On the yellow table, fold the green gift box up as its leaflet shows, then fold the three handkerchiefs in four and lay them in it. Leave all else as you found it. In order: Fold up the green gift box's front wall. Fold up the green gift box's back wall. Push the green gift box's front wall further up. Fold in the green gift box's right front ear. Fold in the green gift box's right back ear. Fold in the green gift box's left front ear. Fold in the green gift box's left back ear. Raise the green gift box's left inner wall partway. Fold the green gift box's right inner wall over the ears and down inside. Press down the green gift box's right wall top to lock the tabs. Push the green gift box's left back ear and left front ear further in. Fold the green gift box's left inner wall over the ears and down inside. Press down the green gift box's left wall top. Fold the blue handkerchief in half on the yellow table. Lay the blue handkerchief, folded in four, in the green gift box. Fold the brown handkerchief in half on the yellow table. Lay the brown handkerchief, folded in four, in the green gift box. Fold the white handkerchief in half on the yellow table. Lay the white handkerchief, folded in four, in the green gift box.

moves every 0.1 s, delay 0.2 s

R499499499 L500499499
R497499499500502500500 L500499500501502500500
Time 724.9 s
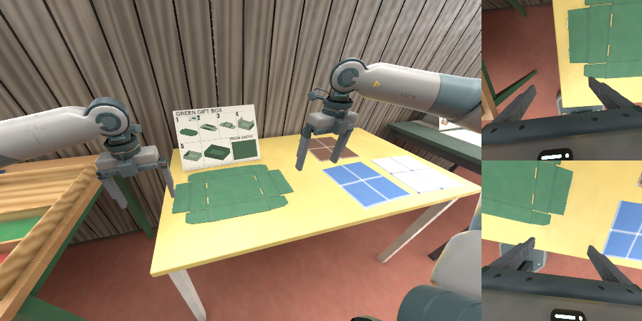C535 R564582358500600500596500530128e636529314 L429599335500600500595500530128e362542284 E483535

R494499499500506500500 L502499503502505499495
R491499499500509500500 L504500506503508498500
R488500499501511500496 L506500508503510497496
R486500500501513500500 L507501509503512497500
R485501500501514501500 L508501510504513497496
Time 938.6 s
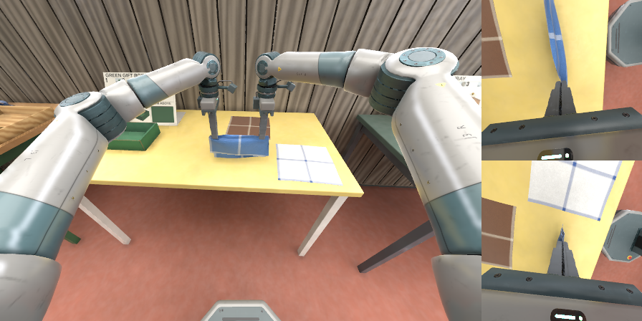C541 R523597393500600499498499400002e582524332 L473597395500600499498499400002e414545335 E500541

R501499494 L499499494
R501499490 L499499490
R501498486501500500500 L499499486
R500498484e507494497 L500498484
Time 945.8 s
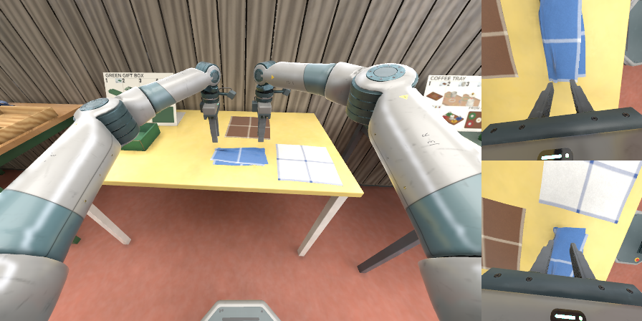C541 R523605404500600500498500400040e574531335 L471606403500600501498501400040e418549337 E500541

L486517484499500500467
L487520485
L489521487499500500495
L491522489
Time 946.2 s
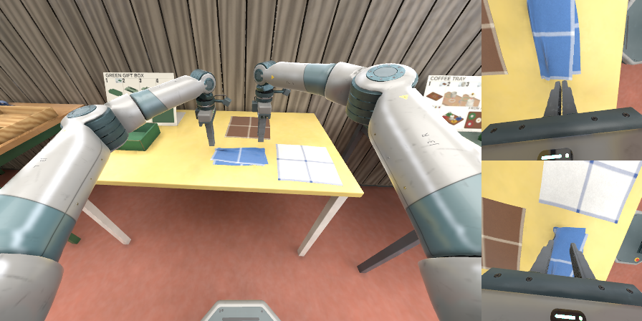C541 R523605404500600500498500400040e574531335 L467612399500600500498500400004e410553335 E500541

L493523491
L495523493
L496523495
L497521496
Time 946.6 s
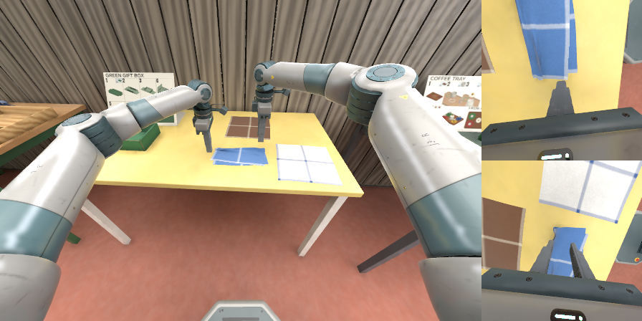C541 R523605404500600500498500400040e574531335 L464619396500600500498500400000e406558333 E500541

L499518497
L500513498
hold
hold
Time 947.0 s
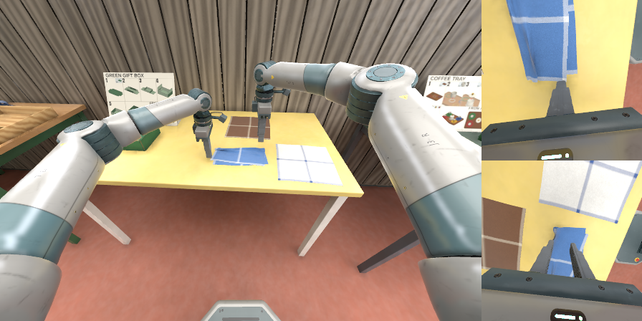C541 R523605404501600500498500400040e574531335 L463626395500600500498500400000e405562333 E500541

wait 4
L500500499
L500501499
hold
L500501499
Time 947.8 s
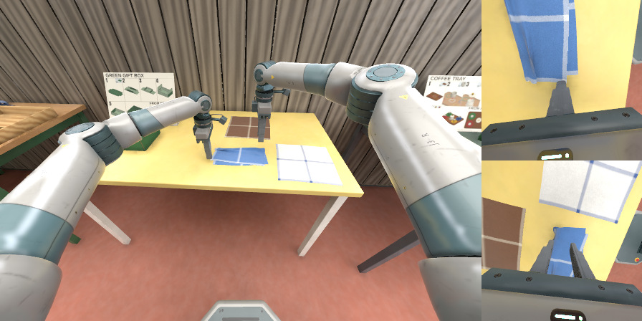C541 R523605404501600500498500400040e574531335 L463627395500600500498500400000e405562333 E500541

L501501498
L501502496
L502501494
L502501492
L502501490
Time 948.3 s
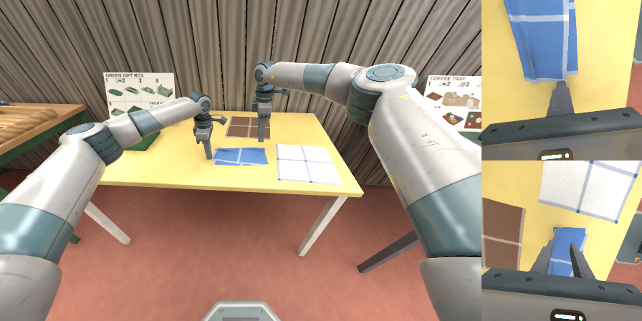C541 R523605404501600500498500400040e574531335 L463627395500600500498500400000e405562333 E500541

L502501488
L502501487
L503501487
L503501488
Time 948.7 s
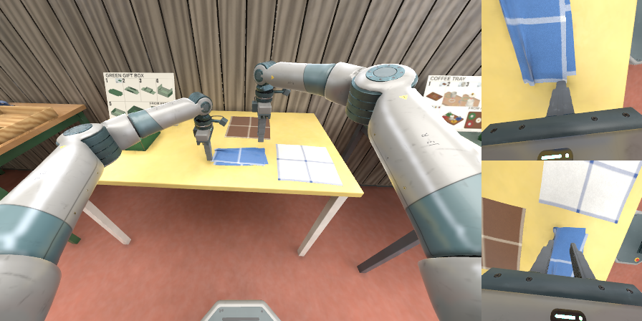C541 R523605404501600500498500400040e574531335 L464627392500600500498500400000e403563332 E500541

L503501488
L502501489
L502501491
L501501493
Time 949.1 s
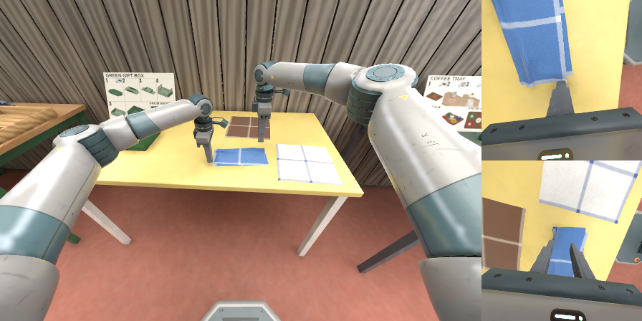C541 R523605404501600500498500400040e574531335 L465627389500600500498500400000e401563332 E500541

hold
hold
hold
hold
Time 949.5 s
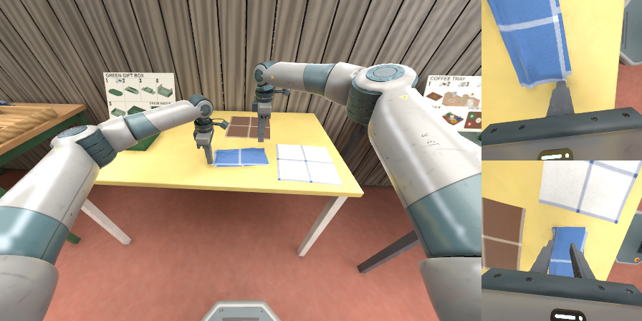C541 R523605404501600500498500400040e574531335 L465627387500600500498500400000e401563331 E500541

L500501497
L501501495
L502501492
L502501489
L503501487
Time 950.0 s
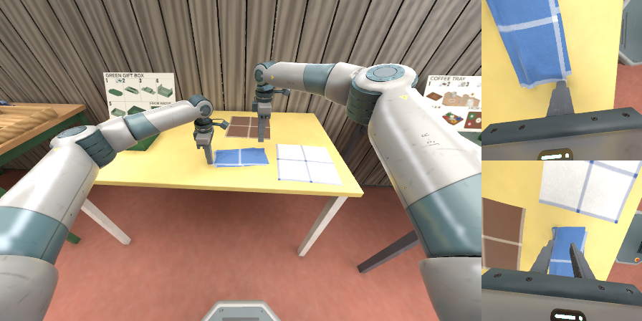C541 R523605404501600500498500400040e574531335 L465627386500600500498500400000e401563331 E500541

L503501485
L503501487
hold
hold
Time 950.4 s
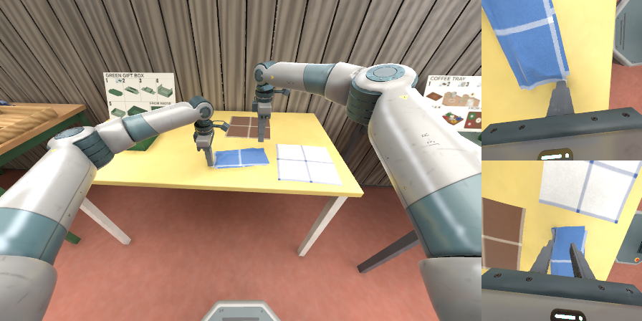C541 R523605404501600500498500400040e574531335 L466627383500600500498500400000e399564330 E500541

hold
L500501498
hold
R501498499 L500500498500500501510
R506494498 L501492499500498501507
R513488498 L502484500500495501500
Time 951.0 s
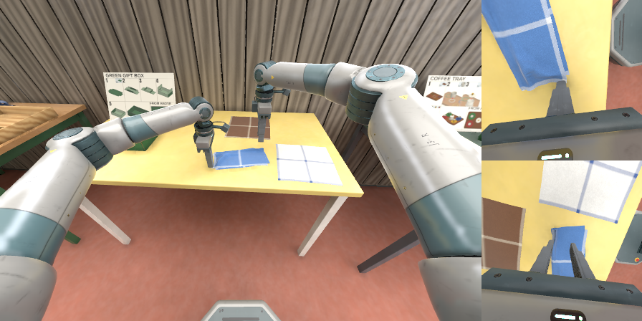C541 R523605404501600500498500400040e574531335 L466627382500600500498500400000e399564330 E500541

R520483497 L503478501500492500500
R525480496 L504478501500489500506
R528478495 L505482502500486500500
R531477494500499501500 L506485503500484500504
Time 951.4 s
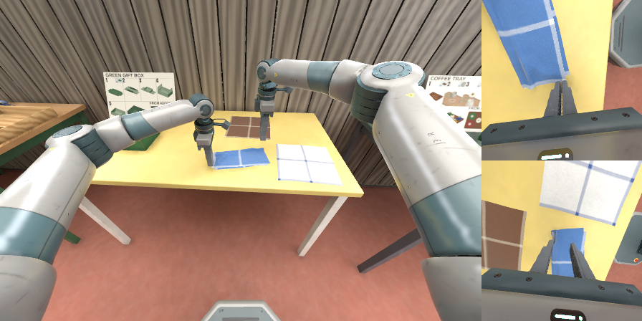C541 R527601404500600500498500400040e578529334 L467623382500600500503500400004e400561331 E500541

R534478493 L508486504500482500500
R536479492 L510487504500480500503
R537481491 L512488504500479500500
R538483490500500500496 L514489505500479500504
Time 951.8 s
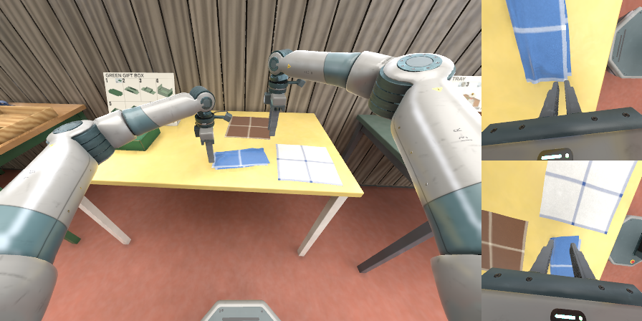C541 R537594403500600500498500400040e587525331 L469618383500600500521500402017e402559332 E500541

R539485490 L515490506500478500500
R539486489500500500496 L516490506500477501504e521492507
R538487488 L517491507500476501500
R537489487500500500497 L517492507500476500504
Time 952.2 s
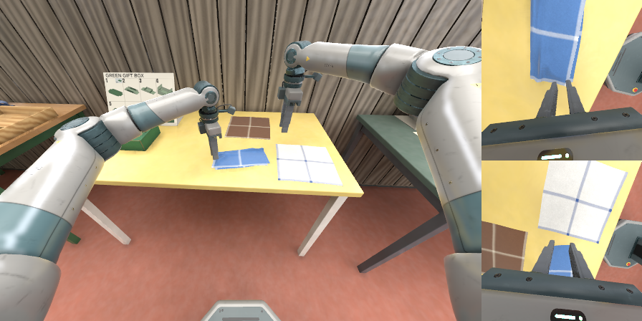C541 R550589400499600501498501400035e598523327 L473615385500600499544499410025e408558334 E500541

R535491486e524495487 L518495507501476500500
R532492487 L517496507501476500500
R529494487 L518498506501476500500
R526495489 L518499507500475500500
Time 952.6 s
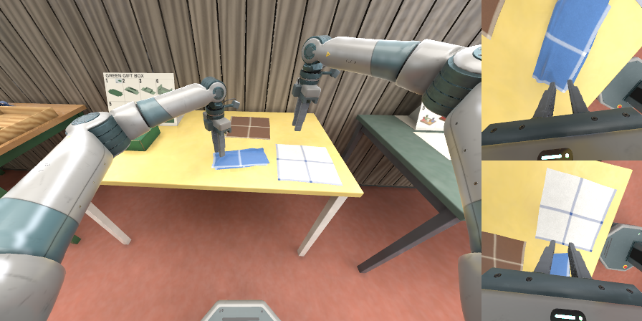C541 R561586396499600501499501400032e607521322 L479613388499600499567500426029e414556336 E500541

R517497492 L520500507500475500500
L520501507500475500500
L520503507501476500500
L520504507501477500500
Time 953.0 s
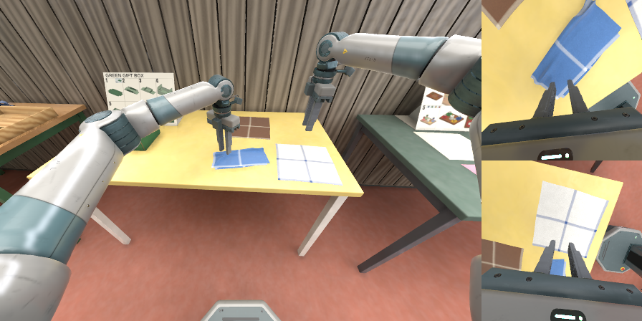C541 R569585393499600501498501400032e612520318 L485612390499600499585500447029e421556338 E500541

L519505507501477500500e524501503
L519506506500478499500e524502503
L517507506500478499500e522503502
L515508505500479500500e521505501
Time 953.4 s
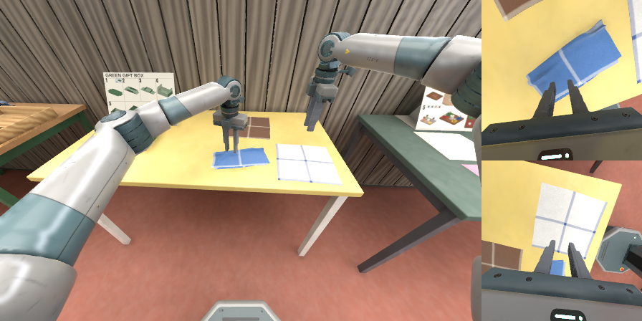C541 R569585393499600501499501400032e612520318 L492614393499600499596500471029e428556338 E500541

L512508504501480500500e517506501
L511509503501482500500e516507501
L508511503501484500500e512507500
L506515502500487500500
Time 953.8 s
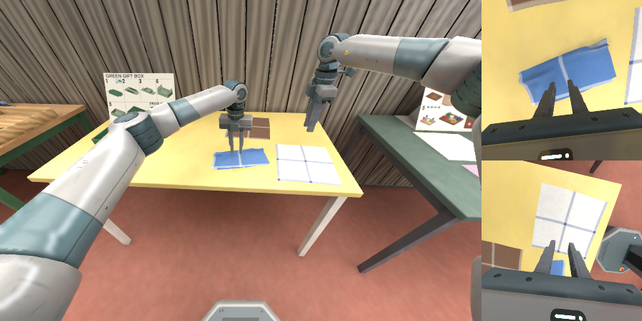C541 R569585393499600501498501400032e612520318 L497617395500600499600500494029e434558339 E500541

L504520501500490500500
L503523500500492500500
L501518500
hold
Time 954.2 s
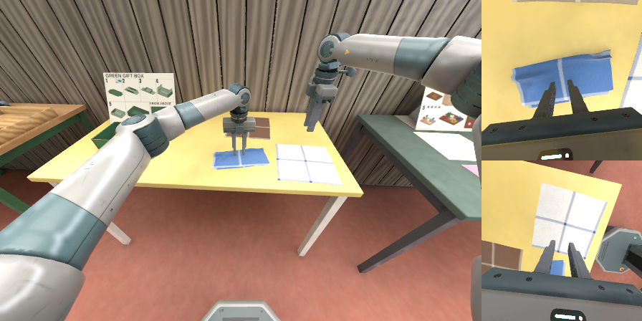C541 R569585393499600501498501400032e612520318 L499622396500600499600500509029e436561339 E500541

hold
hold
hold
hold
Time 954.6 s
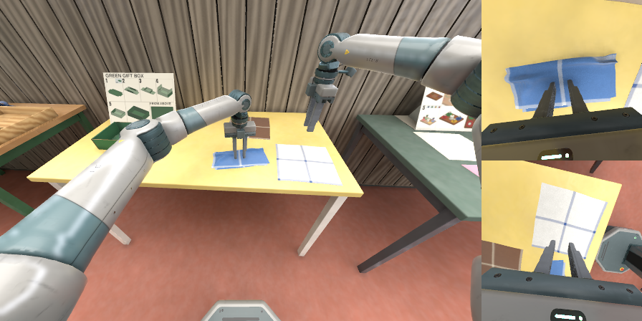C541 R569585393499600501498501400032e612520318 L499626396500600499599500512029e437563339 E500541

hold
hold
L498499499
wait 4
L499500499501500500500
L499502499
L499503499
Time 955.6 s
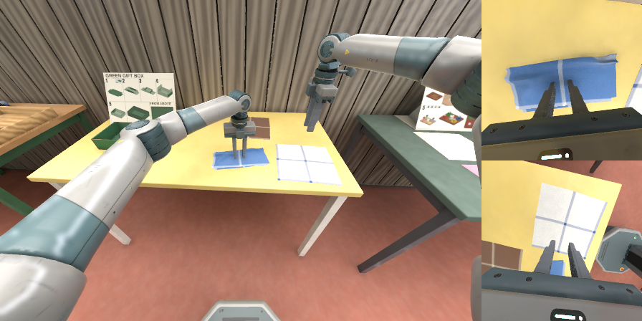C541 R569585393499600501499501400032e612520318 L499626396500600499599500512029e436563339 E500541

L499504500
L499504500
L499504499500500499496
hold
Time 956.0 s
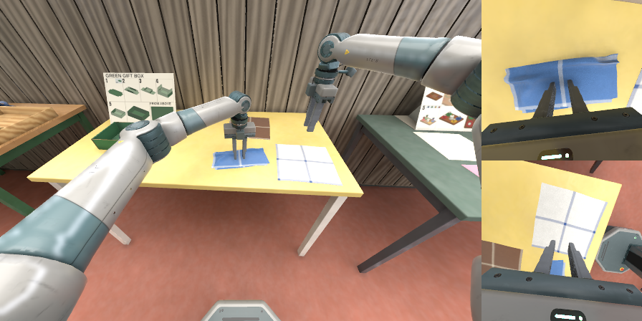C541 R569585393499600501499501400032e612520319 L499627396500600500599500512029e436564339 E500541

L499503499
hold
L499503499500500500496
hold
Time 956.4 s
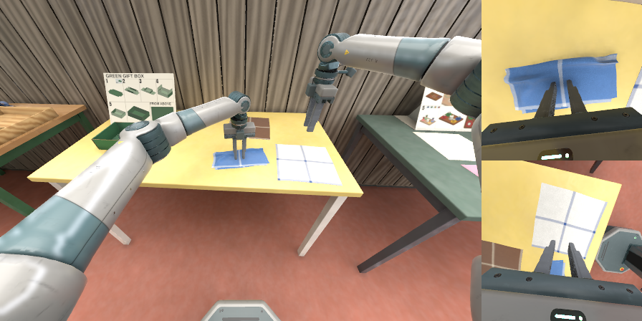C541 R569585393499600501498501400032e612520319 L499627397500600500599500512025e436564339 E500541

L499502499500500500495
hold
L499503499500500500495
hold
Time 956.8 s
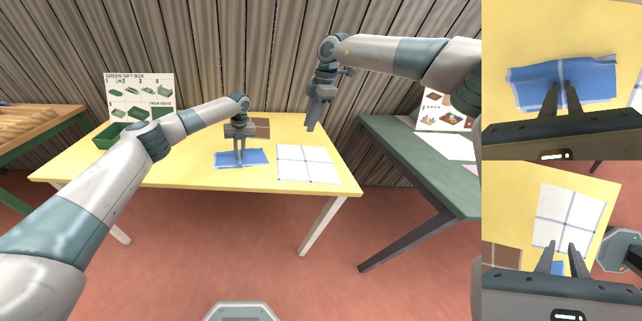C541 R569585393499600501499501400032e612520319 L499627397500600500599500512018e436564339 E500541

L499502499500500500496
hold
L499503499500500500496
hold
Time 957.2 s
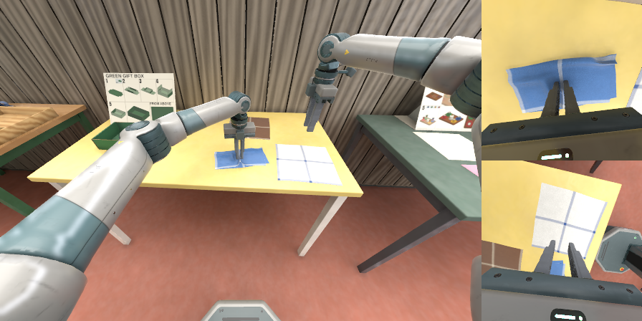C541 R569585393499600501499501400032e612520319 L499627397500600500599500512010e436564339 E500541

hold
L499502499
hold
hold
L499503498
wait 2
L499502499
hold
L499503499
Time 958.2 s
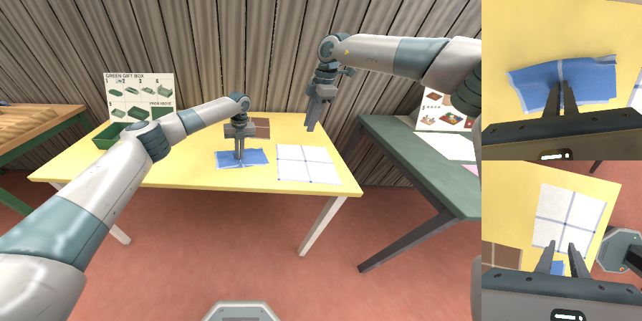C541 R569585393499600501499501400032e612520319 L499627397500600500599500512008e436564339 E500541

hold
hold
hold
L499502498
hold
L499503499
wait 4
L499502498
hold
L499503499
hold
hold
L499502498
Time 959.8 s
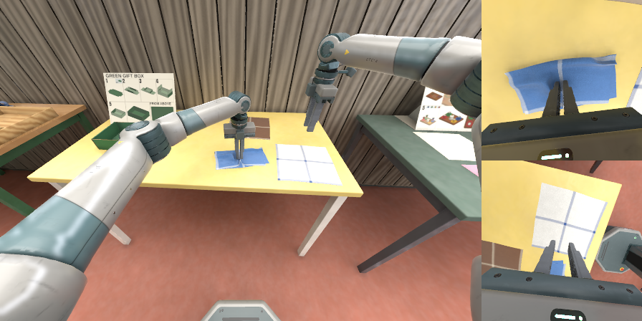C541 R569585393499600501499501400032e612520319 L499627397500600500599500512008e436564339 E500541

hold
L499503499
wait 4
L499502498
hold
L499503499
hold
hold
L499502498
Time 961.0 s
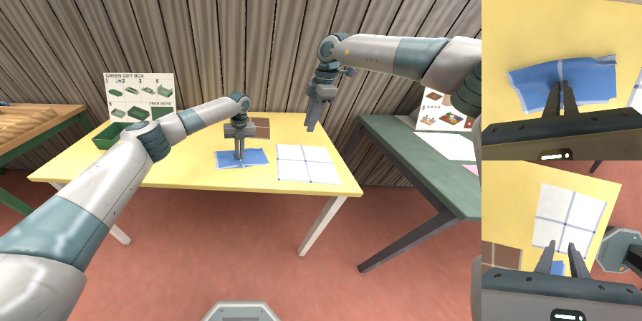C541 R569585393499600501499501400032e612520319 L499627397500600500599500512008e436564339 E500541

hold
L499503499
hold
hold
hold
L499502498
hold
L499503499
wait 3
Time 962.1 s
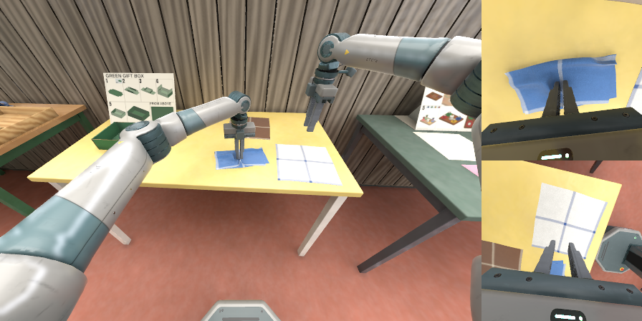C541 R569585393499600501499501400032e612520319 L499627397500600500599500512008e436564339 E500541

L499502498
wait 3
L499502499500500500508
hold
L499501499
hold
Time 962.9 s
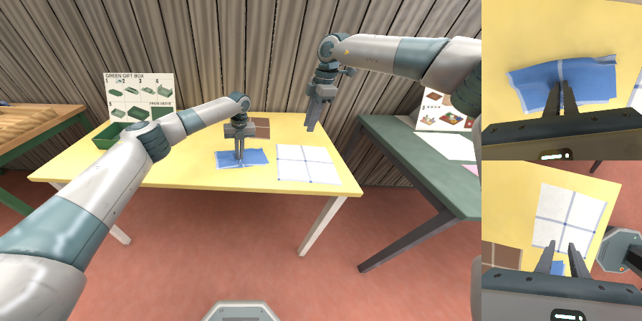C541 R569585393499600501499501400032e612520319 L499627396500600500599500512015e436564339 E500541

L499502499500500500509
L499501499
hold
hold
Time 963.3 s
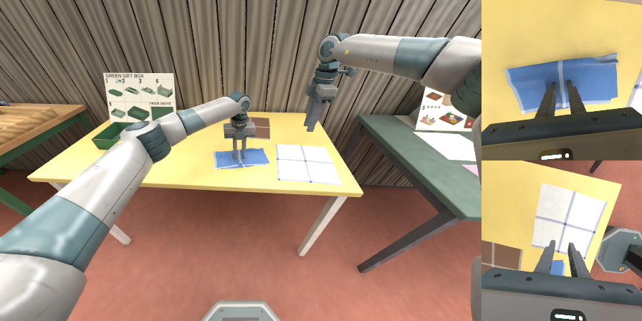C541 R569585393499600501499501400032e612520319 L499627397500600500599500512024e436564339 E500541

L499501498500500500510
hold
hold
L499500499
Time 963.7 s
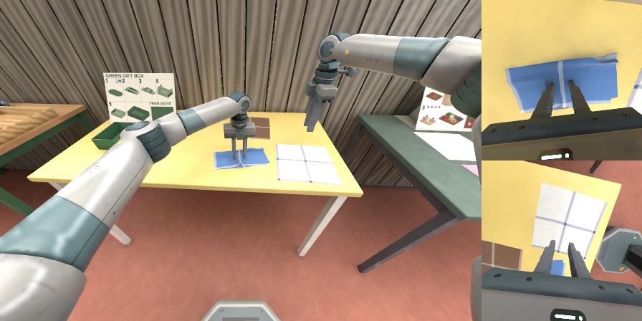C541 R569585393499600501499501400032e612520318 L499627396500600500599500512034e436564339 E500541

L499500499500500500510
hold
L499501499
hold
L499501498500499500509
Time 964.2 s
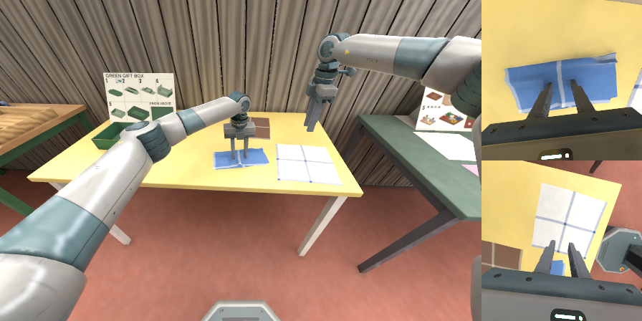C541 R569585393499600501499501400032e612520318 L499627396500600500599500512043e436564339 E500541

hold
hold
hold
L499500499500500500510
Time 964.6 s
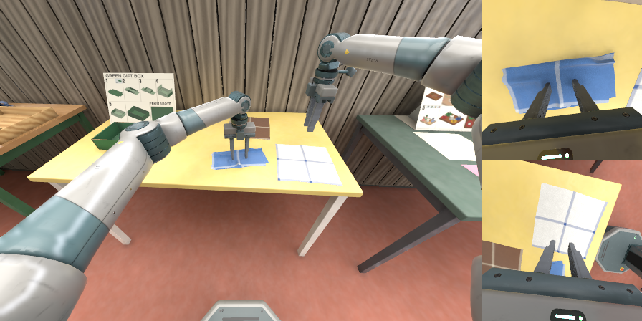C541 R569585393499600501498501400032e612520318 L499627396500600500599500512052e436564339 E500541

L499501499
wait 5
L499497499
L498495499500501500506
L495494498
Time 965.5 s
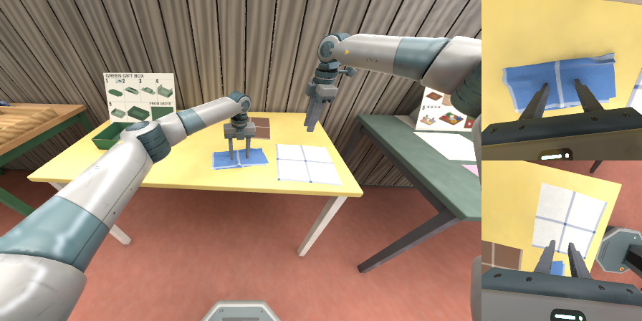C541 R569585393499600501498501400032e612520319 L499627396500600500599500512062e436564339 E500541

L492495498
L493498497
L495501498
L498502498
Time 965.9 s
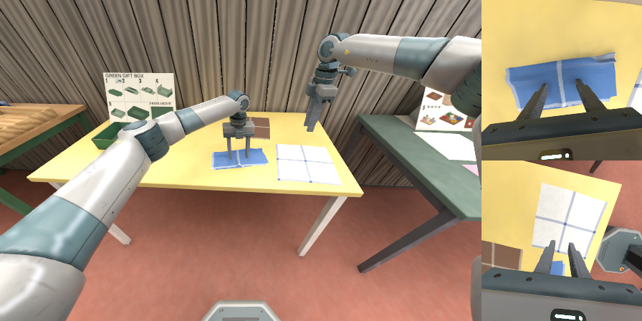C541 R569585393499600501499501400032e612520318 L497626396500600500599500511068e434563339 E500541

R499499499
hold
hold
hold
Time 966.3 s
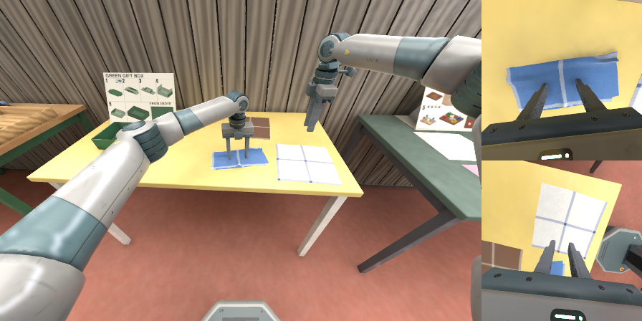C541 R569585393499600501498501400032e612520318 L497627396500600500599500511068e434564339 E500541

L499501499
L499502499
L499504499
L499504499
L499504499
L499504499499500500492
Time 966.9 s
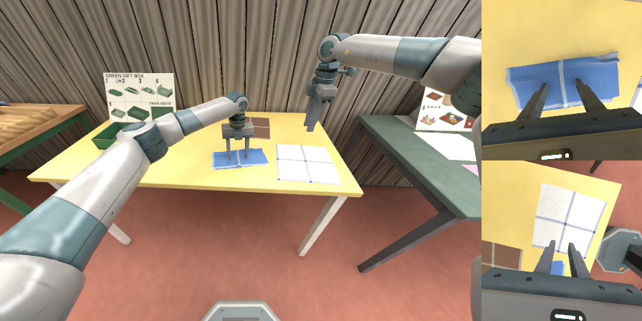C541 R569585393499600501499501400032e612520319 L497627396500600500599500511068e434564339 E500541

L499503499
hold
L499503499500500500500
L499503499500500500492
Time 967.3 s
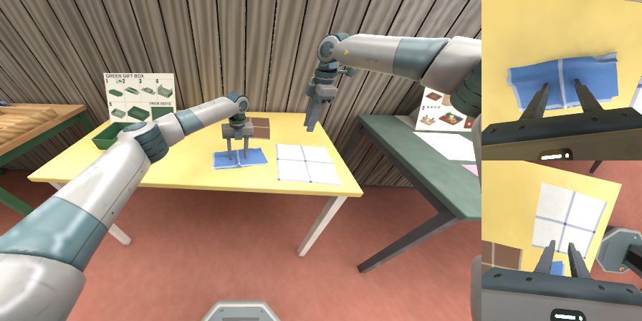C541 R569585393499600501498501400032e612520319 L497627396500600500599500511060e434564339 E500541

L499502499
L499502499500500500492
hold
L499503499500500500493
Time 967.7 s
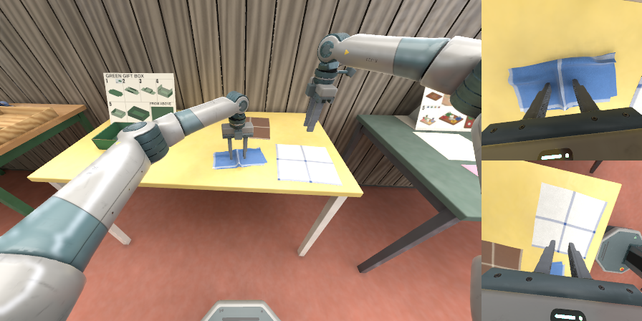C541 R569585393499600501499501400032e612520319 L497627396500600500599500512044e434564339 E500541

hold
L499502498500500500492
hold
L499503498500500500492
